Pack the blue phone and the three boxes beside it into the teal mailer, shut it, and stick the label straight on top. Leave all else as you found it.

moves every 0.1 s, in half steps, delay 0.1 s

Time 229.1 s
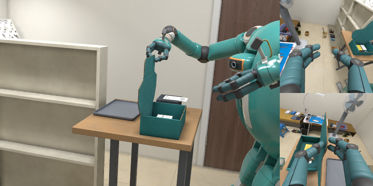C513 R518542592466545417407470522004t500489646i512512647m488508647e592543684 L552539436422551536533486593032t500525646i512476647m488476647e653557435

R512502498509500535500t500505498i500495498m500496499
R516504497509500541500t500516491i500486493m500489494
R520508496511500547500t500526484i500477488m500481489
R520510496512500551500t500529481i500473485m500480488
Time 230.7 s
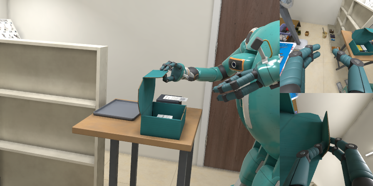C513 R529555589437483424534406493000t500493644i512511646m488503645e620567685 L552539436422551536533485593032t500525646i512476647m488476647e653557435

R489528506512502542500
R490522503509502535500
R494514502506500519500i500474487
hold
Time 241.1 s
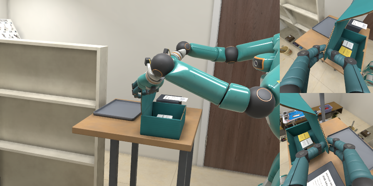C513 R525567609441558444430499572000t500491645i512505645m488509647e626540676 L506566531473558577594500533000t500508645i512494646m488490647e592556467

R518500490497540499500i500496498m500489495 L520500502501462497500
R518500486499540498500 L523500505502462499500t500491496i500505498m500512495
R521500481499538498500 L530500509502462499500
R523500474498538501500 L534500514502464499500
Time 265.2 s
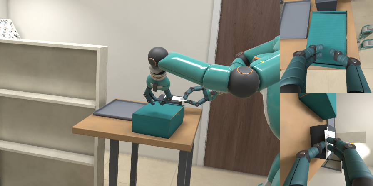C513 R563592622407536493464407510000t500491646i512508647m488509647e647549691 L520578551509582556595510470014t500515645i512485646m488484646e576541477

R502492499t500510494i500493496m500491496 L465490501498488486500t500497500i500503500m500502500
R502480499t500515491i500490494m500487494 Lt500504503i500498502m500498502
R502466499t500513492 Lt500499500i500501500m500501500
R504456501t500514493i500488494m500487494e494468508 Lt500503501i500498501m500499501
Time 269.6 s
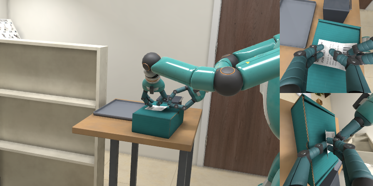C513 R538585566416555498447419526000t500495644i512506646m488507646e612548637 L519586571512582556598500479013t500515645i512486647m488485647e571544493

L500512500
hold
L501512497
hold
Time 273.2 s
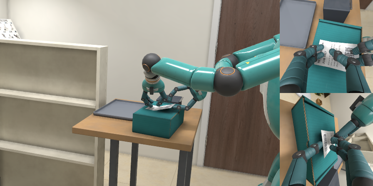C513 R540584566416554499447419526018t500483646i512519647m488516646e612547637 L519586571512582556598501479012t500516645i512486647m488487646e571544493

Ri500497499
Lm500487505
Ri500498500
Rt500499500 L499512498
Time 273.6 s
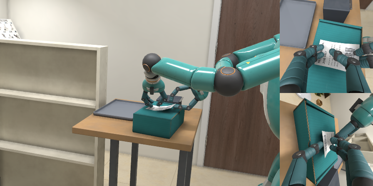C513 R541583565416554498447419526015t500484645i512517647m488516646e612547637 L519586571512582556598501479013t500516645i512486647m488486646e572544493

hold
Lm500487504
R498502501
hold
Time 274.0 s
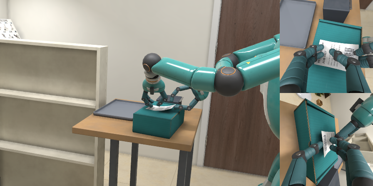C513 R541583565416554498447419526016t500483645i512516647m488516646e612547637 L519586571512582556598501479013t500516645i512486647m488486647e572544493

R498502501
hold
R498502501
Lm500486504
R502502499
R510500497
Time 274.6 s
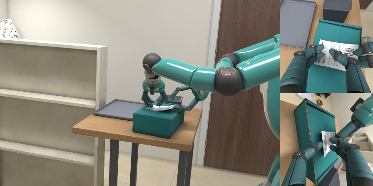C513 R541584565416554498447419526016t500483645i512516647m488516646e612547637 L519586571512582556598501479013t500516645i512486647m488486647e572544493

R519498494
R526496496
R534494500500498500500 L502506499
R539490510 L508494498
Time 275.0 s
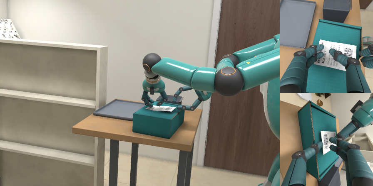C513 R546583564416554498447419526016t500483645i512516647m488516646e613549638 L519586571512582556598501479013t500516645i512486647m488485647e572544492

R540486527500494500500e505496542 L520490498
R540486544500488500500e510488570 L541492495m500493501e515512470
R536486560500484500500e520486586 L544500492m500507498
R536488564500482500500e528486592 L526512496m500511497
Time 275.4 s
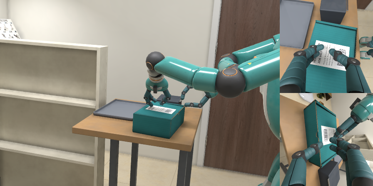C513 R553580570416554494446419523016t500483645i512516647m488516646e614548647 L524584571512582556598500479019t500516645i512486647m488473650e573545489

R533488563500482500500e533482590 L508516498m500511497
R533490563500482500500e537478589 L502516499
R526492548500486500500 L502504499
R514498525 L504494499
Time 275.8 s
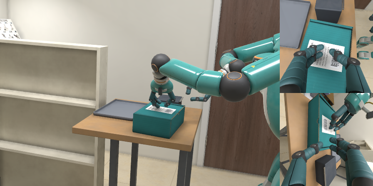C513 R562577584418554481444419515016t500483645i512516647m488516646e623543670 L527586570511582556598501479014t500516645i512486647m488484647e575547486

L516488493m500502499
L535490484m500501500
L541504484
L524514490
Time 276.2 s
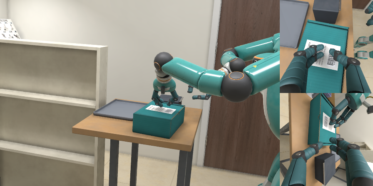C513 R563577586418554480443419514016t500483645i512516647m488516646e623543671 L532585568512582556598501479013t500516645i512486647m488486647e577547481

L508516498
L500512500
L500504500
L504492499499500498500m500499500
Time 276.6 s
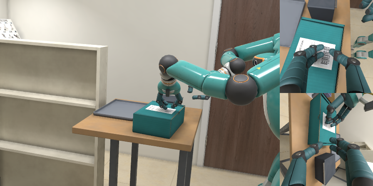C513 R563577586418554480443419514016t500483645i512516647m488516646e623543671 L534586567512582556598501479013t500516645i512486647m488487646e578548480

L516488493
L536490486
L539504485
L525514492
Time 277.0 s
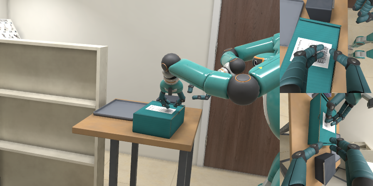C513 R563577586418554480443419514016t500483645i512516647m488516646e623543671 L538585566512582556598500479013t500516645i512486647m488486646e580547477

L508516498
L500512500
L500502500
L500490500m500499501
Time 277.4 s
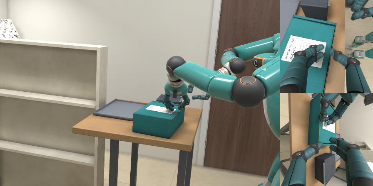C513 R563577586418554480443419514016t500483645i512516647m488516646e623543671 L541587565512582556598500479013t500516645i512486647m488487646e582548475

L498476494m500499501
L493462484
L494468481
hold
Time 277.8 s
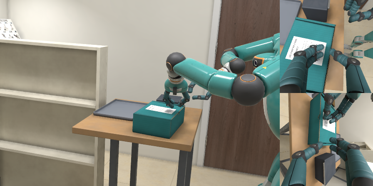C513 R563577586418554480443419514016t500483645i512516647m488516646e623543671 L540581562512582556598500479013t500516645i512486647m488485647e581545473

hold
L498500501
hold
hold
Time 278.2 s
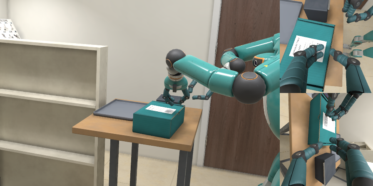C513 R563577586418554480443419514016t500483645i512516647m488516646e623543671 L540580562512582556598500479013t500516645i512486647m488485647e581544473

hold
R502500499
hold
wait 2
R504492511t500491500i500509500m500509500 L484488470t500508500i500491500m500492500
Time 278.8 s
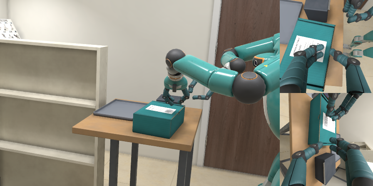C513 R563577586418554480443419514016t500483645i512516647m488516646e623543671 L540580562512582556598500479013t500516645i512486647m488485647e581544473

R507486523t500483500i500517500m500518500 L466474442t500517500i500483500m500483500
R509482529t500480500i500520500m500521500 L459468427t500521500i500478500m500478500
R511484526 L459470427
R511484526 L459470427
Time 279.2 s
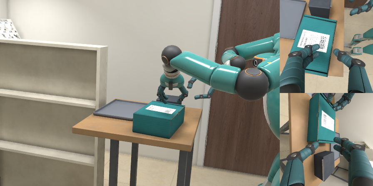C513 R565574590418554480443419514050t500465645i512533647m488533647e626540676 L533575550512582556598500479049t500534646i512468647m488468647e582539468

R509482529e513478527 L458468428
R509482527 L460468429
R510484524i500501500 L462470435t500501500
R507490515 L476482457
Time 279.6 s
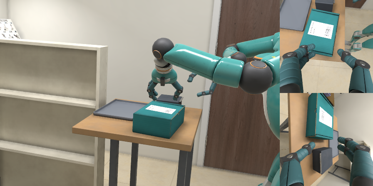C513 R567570596418554480443419514059t500461645i512537647m488538646e629536681 L525568534513582556598500479059t500538645i512462647m488462647e582534466

R502496506
hold
hold
hold
